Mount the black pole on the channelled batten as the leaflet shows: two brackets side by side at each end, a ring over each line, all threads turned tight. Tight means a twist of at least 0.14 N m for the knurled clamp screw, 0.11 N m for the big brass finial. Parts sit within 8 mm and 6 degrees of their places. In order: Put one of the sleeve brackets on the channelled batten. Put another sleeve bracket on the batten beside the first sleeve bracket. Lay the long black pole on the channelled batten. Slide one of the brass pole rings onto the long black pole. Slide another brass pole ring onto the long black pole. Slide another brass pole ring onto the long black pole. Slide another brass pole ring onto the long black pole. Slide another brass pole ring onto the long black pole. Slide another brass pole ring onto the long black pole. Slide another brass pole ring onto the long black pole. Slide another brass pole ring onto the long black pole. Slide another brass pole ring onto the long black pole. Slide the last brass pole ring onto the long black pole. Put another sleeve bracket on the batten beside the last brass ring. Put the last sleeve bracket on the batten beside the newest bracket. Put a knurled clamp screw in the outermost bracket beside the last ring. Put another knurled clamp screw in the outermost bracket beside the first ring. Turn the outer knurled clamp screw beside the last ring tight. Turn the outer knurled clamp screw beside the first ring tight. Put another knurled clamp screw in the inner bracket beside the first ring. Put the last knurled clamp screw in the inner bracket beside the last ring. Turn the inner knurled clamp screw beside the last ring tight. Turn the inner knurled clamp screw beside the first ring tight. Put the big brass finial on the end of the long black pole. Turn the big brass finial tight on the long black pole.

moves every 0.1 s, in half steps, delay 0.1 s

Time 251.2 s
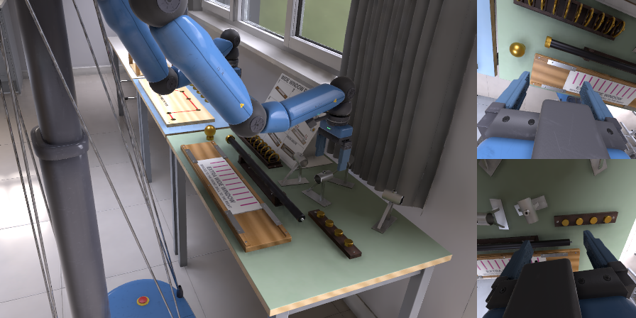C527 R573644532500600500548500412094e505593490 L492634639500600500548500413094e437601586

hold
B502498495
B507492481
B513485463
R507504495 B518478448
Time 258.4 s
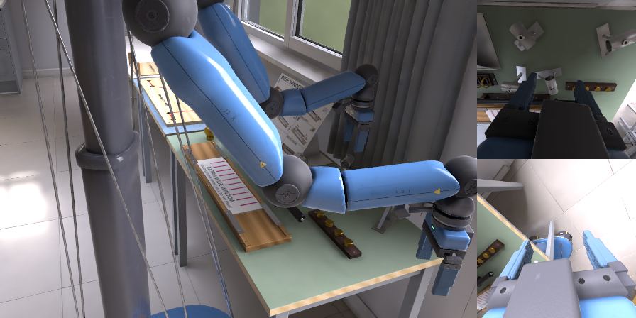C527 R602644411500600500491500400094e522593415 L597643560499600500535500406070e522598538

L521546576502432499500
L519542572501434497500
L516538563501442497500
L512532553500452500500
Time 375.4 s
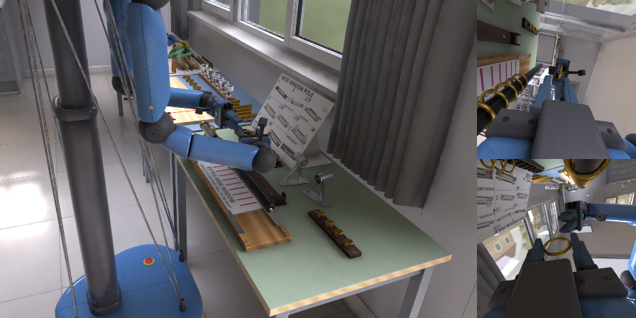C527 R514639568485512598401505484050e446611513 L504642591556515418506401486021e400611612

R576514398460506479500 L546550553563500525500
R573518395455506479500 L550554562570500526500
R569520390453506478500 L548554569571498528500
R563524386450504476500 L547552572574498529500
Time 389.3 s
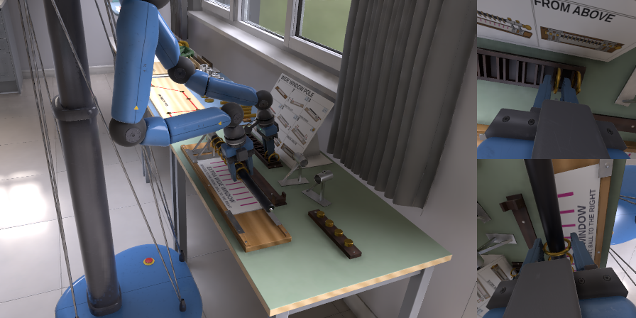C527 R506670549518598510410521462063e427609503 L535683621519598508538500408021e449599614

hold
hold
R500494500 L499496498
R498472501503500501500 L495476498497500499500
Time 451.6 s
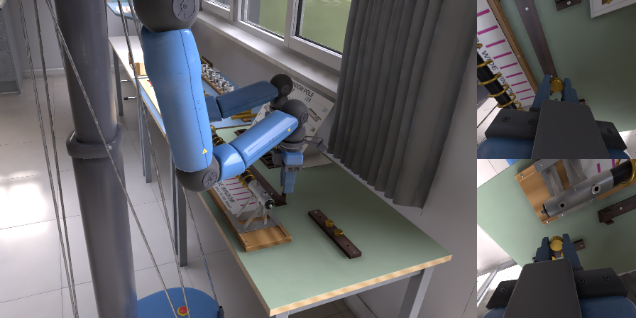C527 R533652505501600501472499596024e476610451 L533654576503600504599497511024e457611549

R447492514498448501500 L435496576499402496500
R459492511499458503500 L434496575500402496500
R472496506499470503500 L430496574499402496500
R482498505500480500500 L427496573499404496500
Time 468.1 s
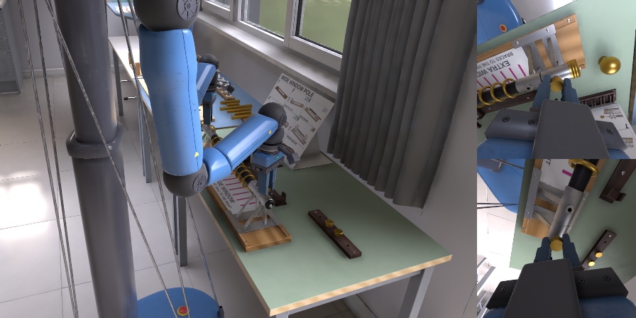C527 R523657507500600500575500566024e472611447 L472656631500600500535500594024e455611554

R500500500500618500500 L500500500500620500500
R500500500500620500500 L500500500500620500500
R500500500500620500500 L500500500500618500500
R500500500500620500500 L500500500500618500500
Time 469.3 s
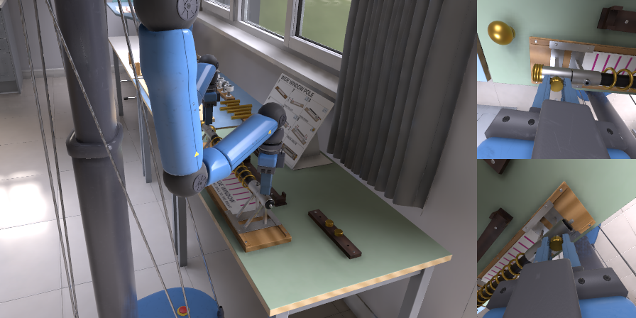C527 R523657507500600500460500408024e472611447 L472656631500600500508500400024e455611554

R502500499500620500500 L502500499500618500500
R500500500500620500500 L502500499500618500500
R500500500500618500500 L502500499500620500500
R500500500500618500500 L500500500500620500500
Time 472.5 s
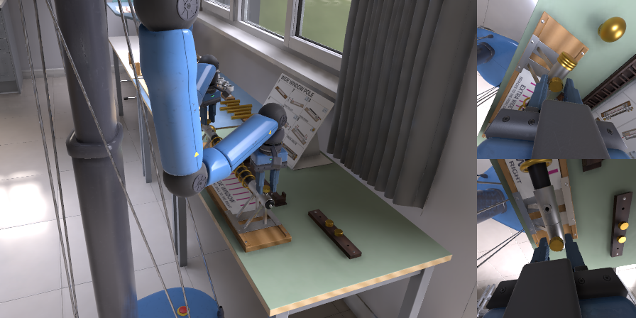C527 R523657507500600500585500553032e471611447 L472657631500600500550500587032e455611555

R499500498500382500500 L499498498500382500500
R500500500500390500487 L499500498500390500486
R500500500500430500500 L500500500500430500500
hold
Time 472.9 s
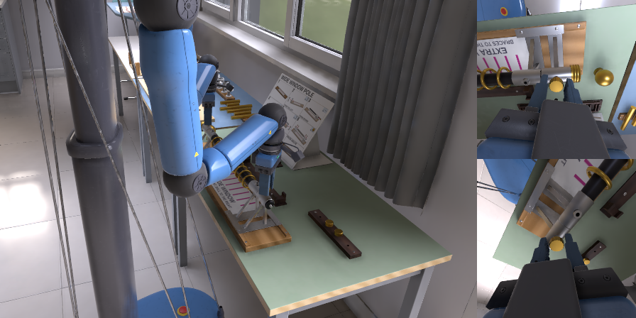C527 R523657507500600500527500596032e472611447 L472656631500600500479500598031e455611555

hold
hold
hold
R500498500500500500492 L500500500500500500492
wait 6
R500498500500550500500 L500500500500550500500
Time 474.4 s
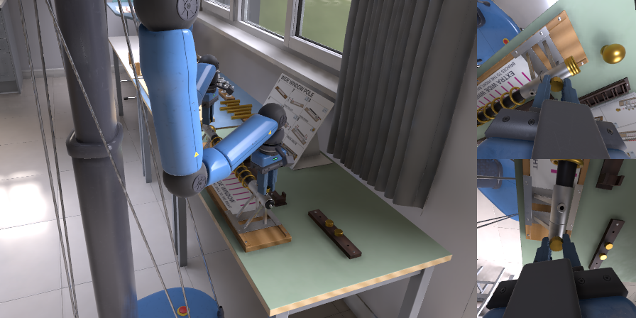C527 R523657507500600500588500547024e471611447 L472656631500600500555500583024e455611554

R500498500500620500500 L500500500500620500500
R500498500500620500500 L500500500500620500500
R500498500500618500500 L500500500499618498500
R500498500500618500500 L500500500499618498500
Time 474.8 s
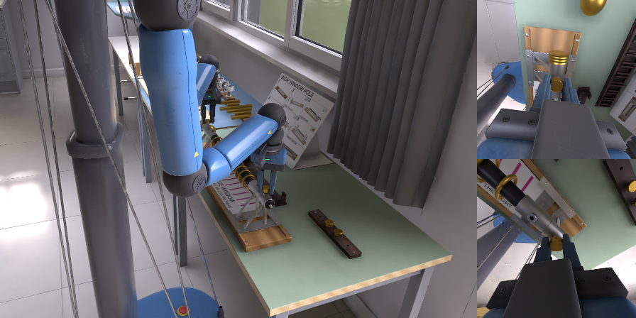C527 R523657507500600500592500461024e471611447 L472656631500600500600500509024e455611554

R500498500500620500500 L500500500500620500500
R500498500500620500500 L500500500500620500500
R500498500502618499500 L500500500500618500500
R500498500502618499500 L500500500500618500500
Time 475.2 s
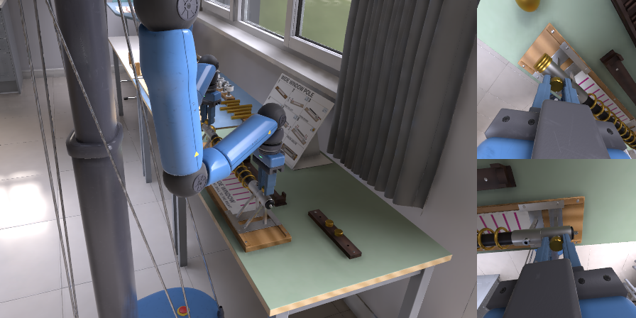C527 R523657507500600500526500404024e471611447 L472657631500600500569500428024e455611554

R500498500501620502500 L500500500500620500500
R500498500501620502500 L500500500500620500500
R500498500500618500500 L500500500500620500500
R500498500500618500500 L500500500500620500500
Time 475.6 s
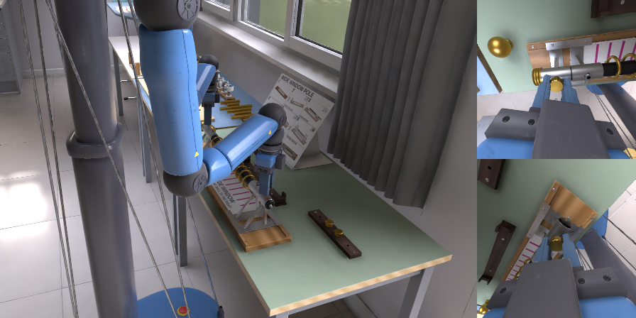C527 R523657507500600500441500419024e472611447 L472657631500600500486500401024e455611554

R500498500502620499500 L500500500500618500500
R500498500502620499500 L500500500500618500500
R500498500500620500500 L500500500500620500500
R500498500500618500500 L500500500500620500500
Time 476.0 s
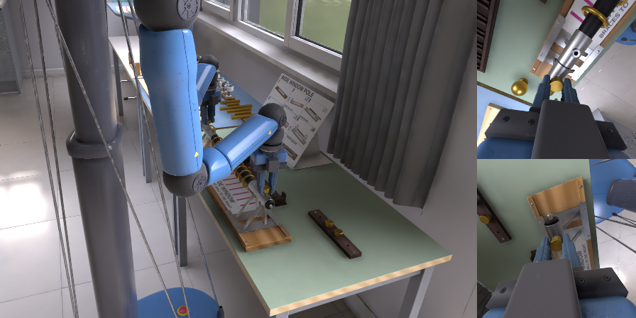C527 R523657507500600500400500496024e472611447 L472657631500600500414500450024e455611554

R500498500500610500510 L500500500500610500510
R500498500500570500508 L500500500500568500508
R500498500500526500500 L500500500500524500500
hold
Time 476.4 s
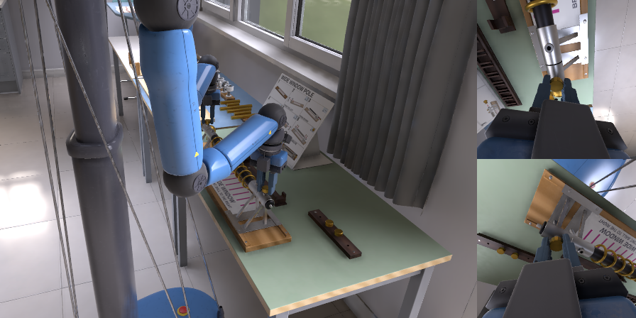C527 R523657507500600500412500548034e472611447 L472657631500600500400500500032e455611554

L500500500500500500500
hold
R499500498500492500500 L500500500500492500500
R499500498500452500500 L500500500500452500500
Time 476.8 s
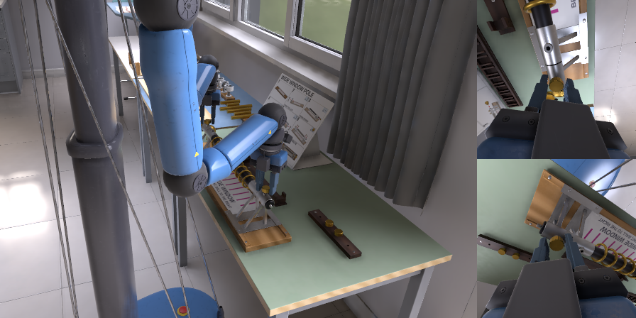C527 R523657507500600500411500546032e472611447 L472657631500600500400500498032e455611554

R500500500500410500500 L500500500500410500500
R500500500500390500500 L499498498500392500500
R500498500500388500500 L499498498500388500500
R500498500500388500500 L500500500500386500500
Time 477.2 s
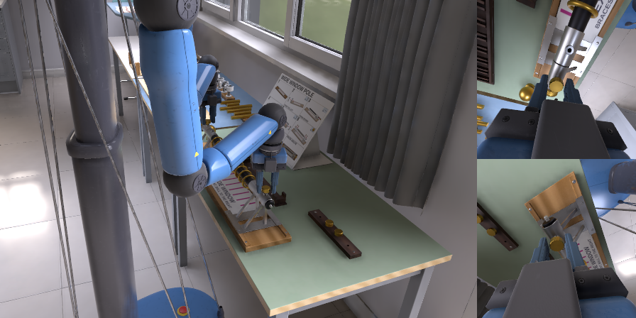C527 R523657507500600500404500473032e472611447 L472657631500600500428500430032e455611554

R500500500500386500500 L500500500500386500500
R500500500500386500500 L500500500500388500500
R500500500500388500500 L500500500500388500500
R500500500500388500500 L500500500500386500500
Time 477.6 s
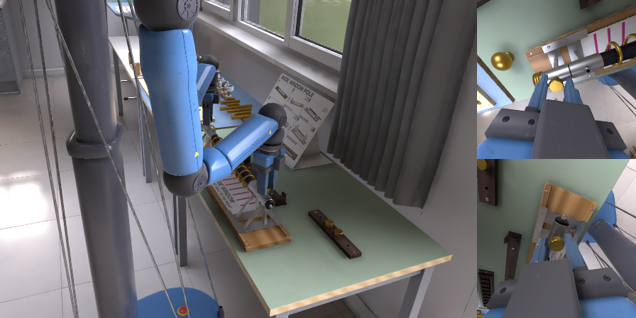C527 R523657507500600500457500410032e472611447 L472657631500600500505500400032e455611554

R500500500500386500500 L500498500500386500500
R500500500500386500500 L500498500500388500500
R500498500500388500500 L500500500500388500500
R498498501500388500500 L500500500500388500500
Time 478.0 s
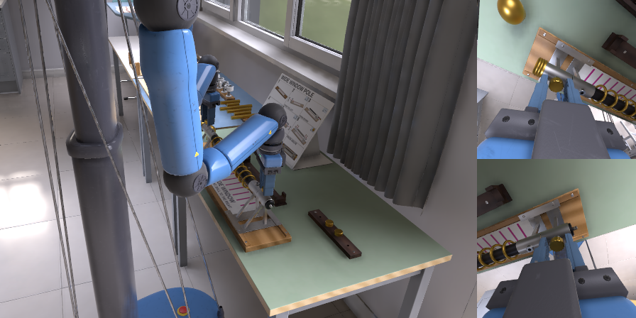C527 R523657507500600500540500408032e472611447 L472657631500600500579500438032e455611554

R498500501500386500500 L500500500500388500500
R499500498499386498500 L500500500500386500500
R499500498499388498500 L500500500500386500500
R500500500500388500500 L500498500500388500500
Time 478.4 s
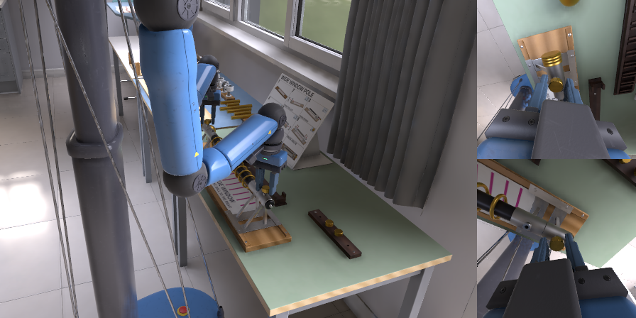C527 R523657507500600500595500470032e471611447 L472657631500600500598500519032e455611554

R500500500500388500500 L500498500500388500500
R500498500500388500500 L500500500500386500500
R500498500500386500500 L499500498500386500500
R500500500500386500500 L500500500502388499500
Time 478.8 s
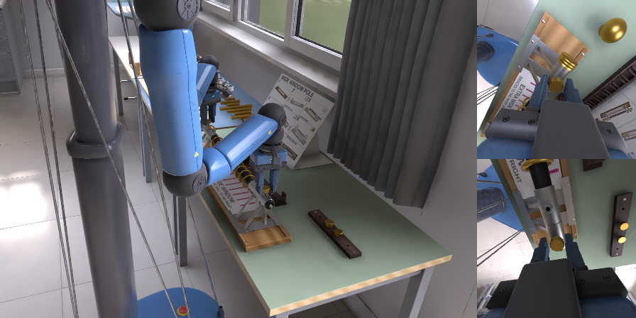C527 R523657507500600500585500552032e471611447 L472657631500600499550501587032e455611555

R500500500500386500500 L500500500502388499500
R500500500500388500500 L500498500500388500500
R500500500499396498468 L500498500500394500468
R500500500499434498500 L500500500500434500500
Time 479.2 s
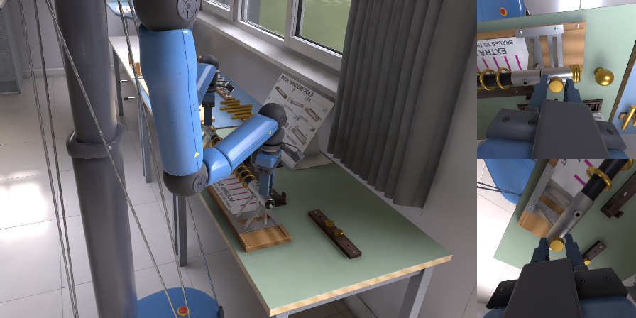C527 R523657507500600500519500598032e472611447 L472657631500600500470500595032e455611554

R500500500500476500500 L499500498500478500500
hold
L500500500500500500500
hold
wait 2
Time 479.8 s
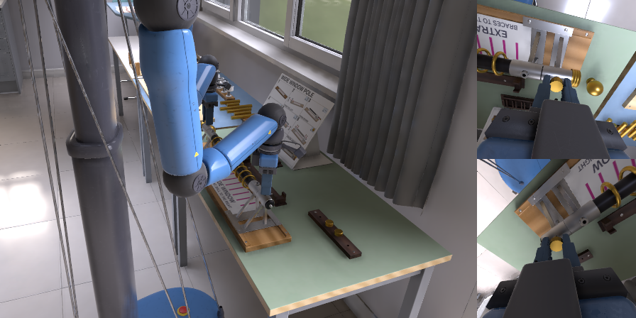C527 R523657507500600500508500600024e472611447 L472657631500600500460500592024e455611554

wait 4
R500500500500548500500 L500500500500546500500
R500500500500596500500 L500500500500594500500
R500500500500612500500 L500500500500612500500
R500500500500612500500 L500500500500614500500
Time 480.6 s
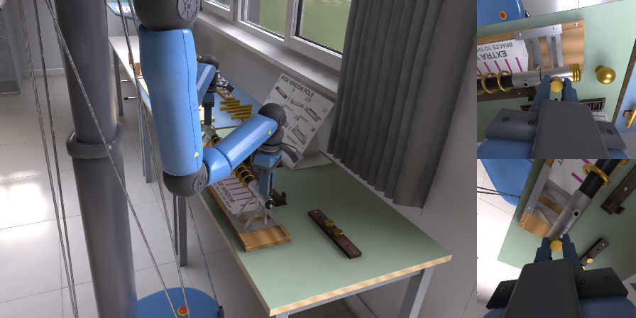C527 R523657507500600500560500580024e472611447 L472657631500600500515500599024e455611554

R500500500500612500500 L500500500500612500500
R500500500500612500500 L500500500500612500500
R500500500502614499500 L500500500500614500500
R500500500502614499500 L500500500500614500500
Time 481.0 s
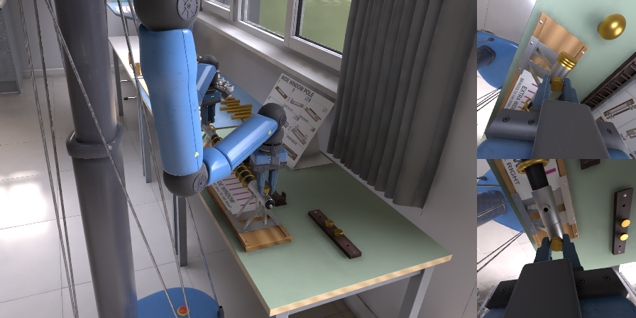C527 R523657507500600500600500507024e471611447 L472657631500600500585500553024e455611554

R500500500500612500500 L500500500500612500500
R500500500500612500500 L500500500500612500500
R500500500500614500500 L500500500500614500500
R500500500501614502500 L501500502500614500500
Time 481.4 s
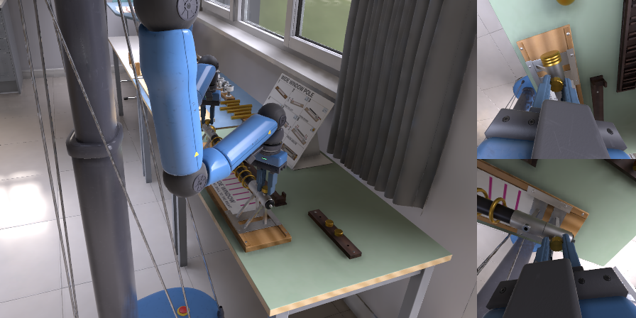C527 R523657507500600500571500429024e472611447 L472657631500600500596500471024e455611554

R500500500502612499500 L501500502500612500500
R500500500500612500500 L500500500500612500500
R500500500501614502500 L500500500500614500500
R500500500500614500500 L500500500500614500500
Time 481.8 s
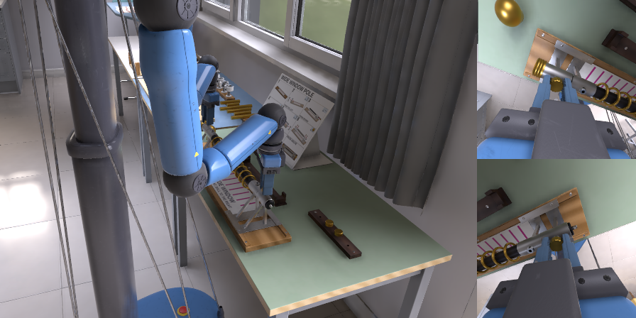C527 R523657507500600500493500400024e472611447 L472657631500600500541500409024e455611554

R500500500500612500500 L500500500500612500500
R500500500502612499500 L502500499500612500500
R500500500502614499500 L502500499500614500500
R500500500500614500500 L500500500500614500500
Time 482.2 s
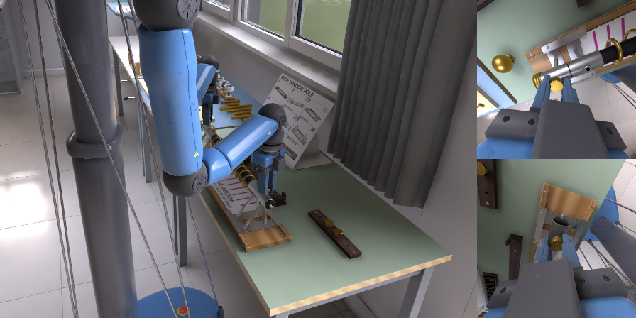C527 R523657507500600500420500440024e471611447 L472657631500600500459500409024e455611554

R500500500500612500500 L500500500500614500500
R500500500500612500500 L500500500500612500500
R500500500502614499500 L500500500500612500500
R500500500502608499500 L500500500500606500500
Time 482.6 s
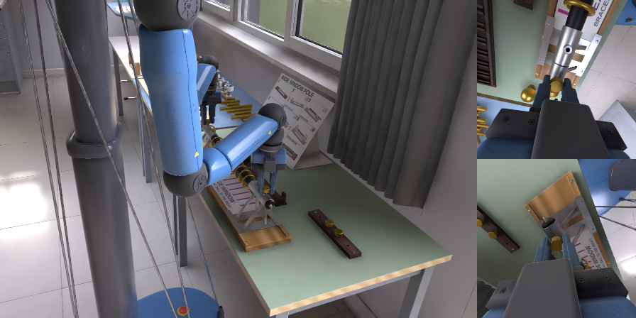C527 R523657507500600500402500519025e471611447 L472657631500600500405500470024e455611554

R500500500500568500500 L500500500500568500500
R500498500500524500500 L500500500500526500500
hold
hold
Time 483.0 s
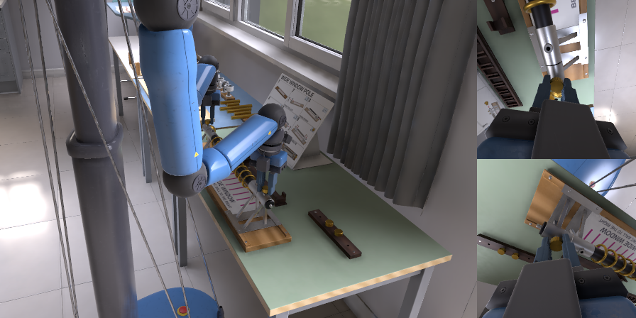C527 R523657507500600500412500547023e471611447 L472657631500600500400500500023e455611554

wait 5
R500498500500502500519 L500500500500500500519
hold
hold
hold
hold
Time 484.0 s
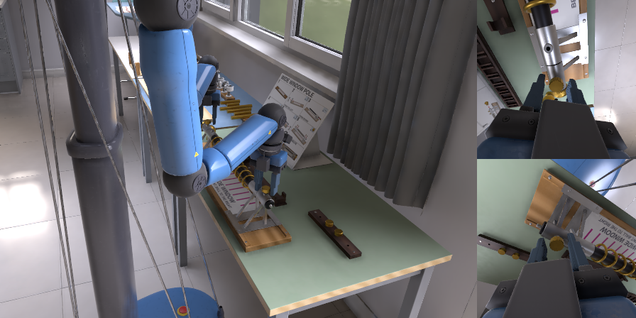C527 R523657507500600500412500548042e471611447 L472657631500600500400500500042e455611554

hold
R499486498500498500500 L501486497
R501466497500496500500 L507462495502500499500
R509456495501488497500 L523446487507498495500
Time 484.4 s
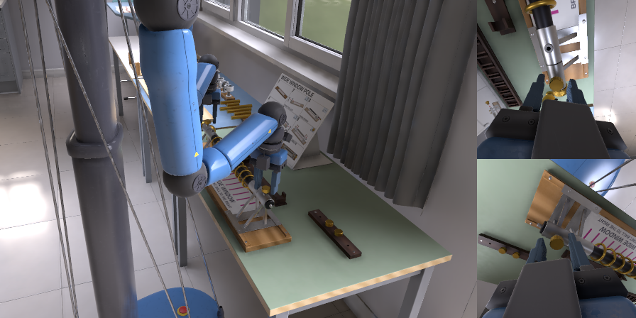C527 R523654507500600500412500547042e472611447 L472653631500600501400500500042e455611554

R515460488504478494500 L547442473514496492500
R524466480505462492500 L568448459518492491500
R536470471504446488500 L579456444518490491500
R546472465501432487500 L586468433515488490500
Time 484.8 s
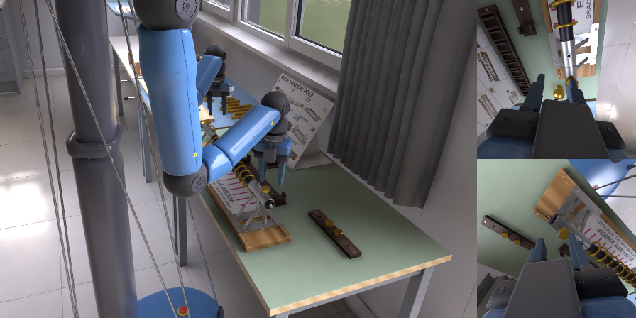C527 R528646503506600505402505520042e471611446 L486642622506599513400506495042e453611546

R553478460498418488500 L585482426512486491500
R559488458494410490500 L582494423506484493500
R559498458492406490500 L580504418502484493500
R558506456491406493500 L578512414500484494500
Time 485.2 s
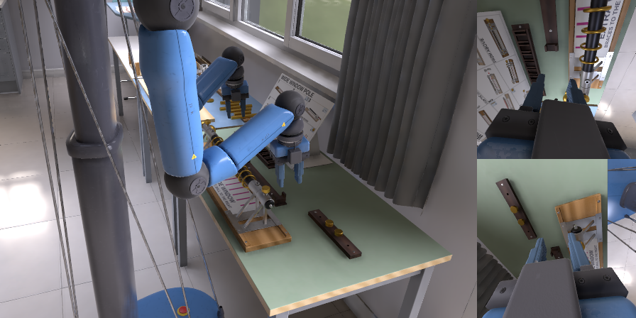C527 R541643494510599507411512457042e473611446 L504640605509598520402512485042e446611541

R558514456490406495500 L576518413499482496500
R558518456488406496500 L573524412497482497500
R559522458488406496500 L571528411495482498500
R557526459489406498500 L569532411493482498500
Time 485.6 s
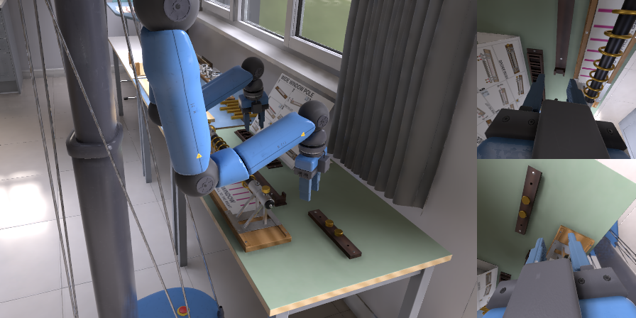C527 R554647484508600506461509408042e480610447 L520644586508598520405514472042e445611544

R557528459489406500500 L568534409491482499500
R558530461490406502500 L566536410491480499500
R556534461490406502500 L566536410491480499500
R556534461492408501500 L565538408491482499500
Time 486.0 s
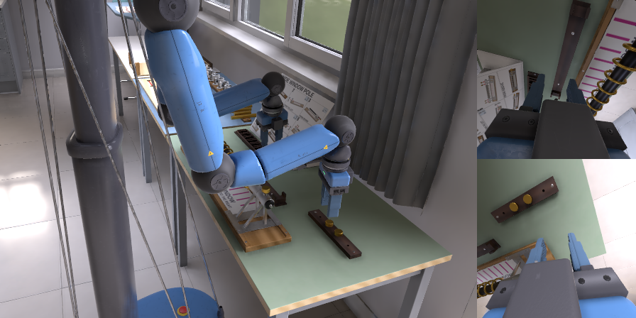C527 R566654476504600503530502405042e489608449 L534652567506599516410512457042e454611548

R554534462494410502500 L565538408490482502500
R549532466496416501500 L564540409490482502500
R543528473496426501500 L564540409490482502500
R534522478498438501500 L565540408490482502500
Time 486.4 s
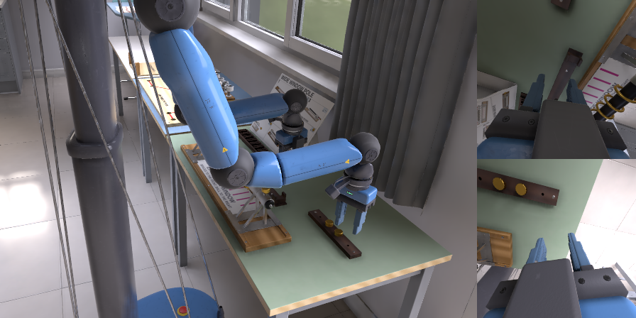C527 R577661468500600501580500441042e499605449 L548661547503599510417508445042e467610547

R527518481498450501500 L565538408490482502500
R522514485497462499500 L565536408491482499500
R515510490499474498500 L564536409492482501500
R509504495500486500500 L562534412492484501500
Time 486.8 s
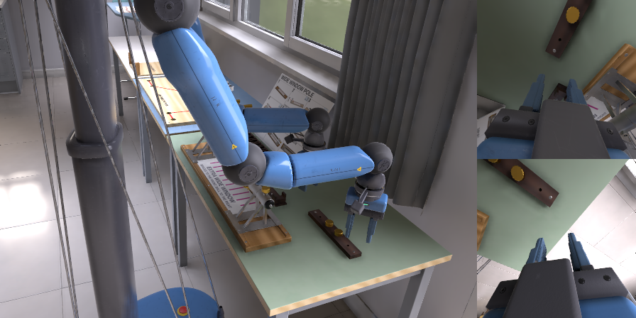C527 R582664465500600500595500467042e504603449 L562669527501600505425503434042e484606541

R502502499500494500500 L562530416494484500500
L552524430494488500500
L538516449496492500500
L523508472497494499500
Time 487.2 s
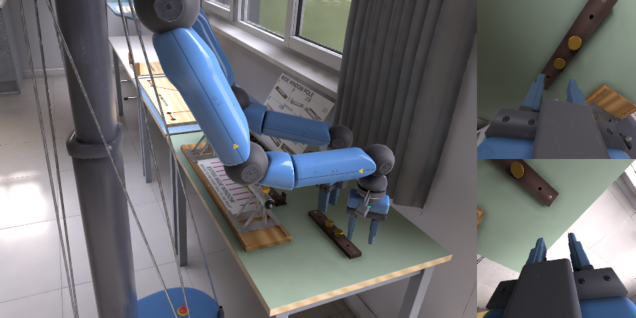C527 R583665465500600500595500470042e504603449 L573674512500600501431501427042e499598534

R498498501 L511502489
L502500499
hold
hold
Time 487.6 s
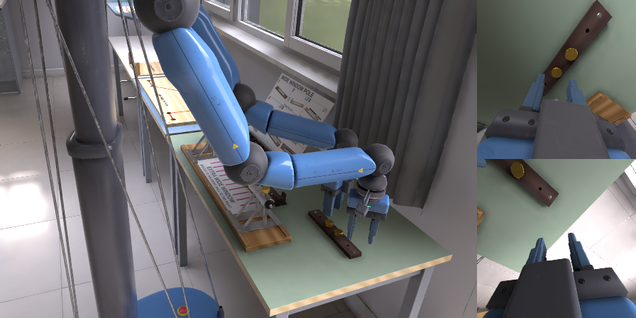C527 R583665465500600500595500470042e504603449 L575675510500600500432500426042e501597533

hold
hold
R500500500
hold
R500500500
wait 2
L499520498
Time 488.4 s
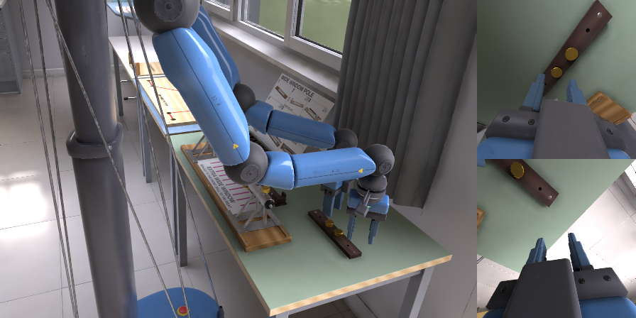C527 R583665465500600500595500470042e504603449 L575675510500600500432500426042e500597533

L499538498
L500542500
L502538499
L500534500
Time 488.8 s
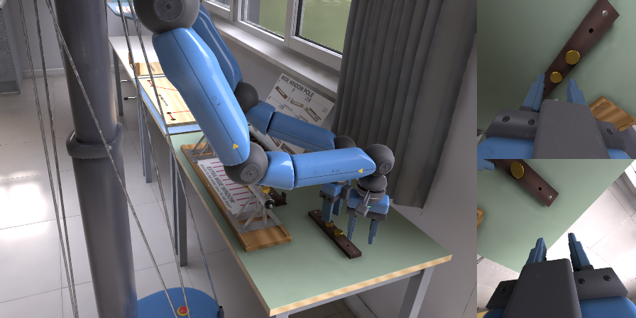C527 R583665465500600500595500470042e504603449 L575682510500600500432500426042e504594532

L500528500
L500516500
hold
hold
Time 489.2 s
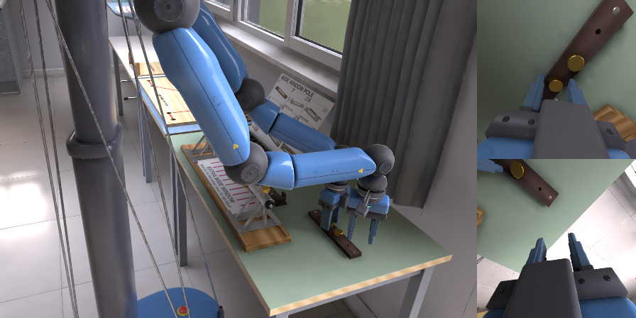C527 R583665465500600500595500470042e504603449 L575687510500600500432500426042e507592531

L498500501498500501476
hold
hold
hold
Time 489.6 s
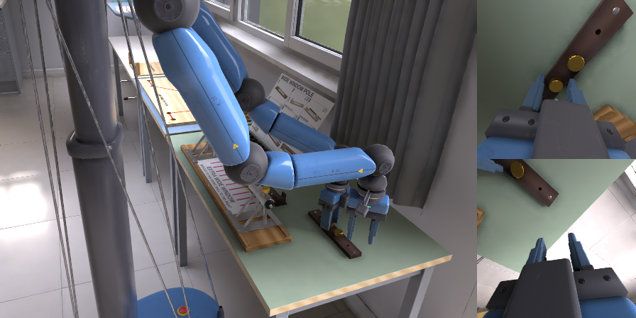C527 R583665465500600500595500470042e504603449 L575688510500600500432500426034e507592531

hold
hold
hold
L500498500500500500492
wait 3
L498474501500498500500
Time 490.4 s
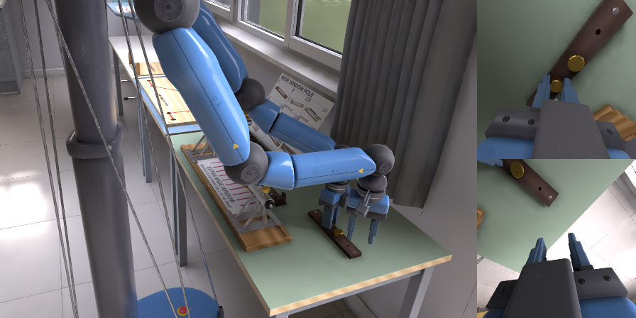C527 R583665465500600500595500470042e504603449 L575687510500600500432499426024e507592531

L495450504500494500500
L488448513500482500500
L479454523501470502500
L469454536501452502500
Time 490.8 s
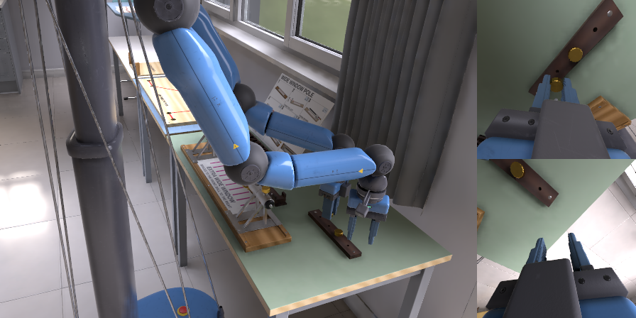C527 R583665465500600500595500470042e504603449 L572677513500600500442499418024e498599535

R500500504 L463450549500436504500
R497508527 L457448562501420504500
R495516553 L455446571503408503500
R491522583 L455452577503404503500
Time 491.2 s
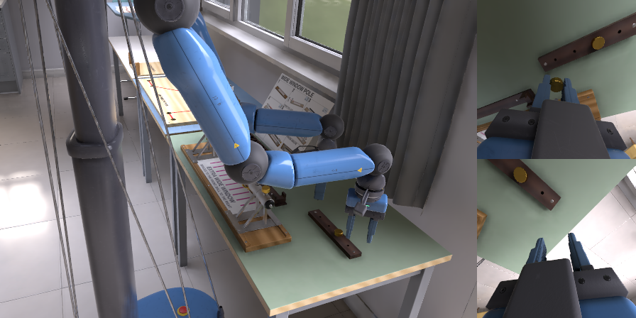C527 R582667471500600500595500470042e505602451 L563666526498600500497500400024e486605541

R490526602 L456460579503404503500
R491528604 L456470581505402502500
R491526593 L458476580506402500500
R493520571 L455482577506404498500
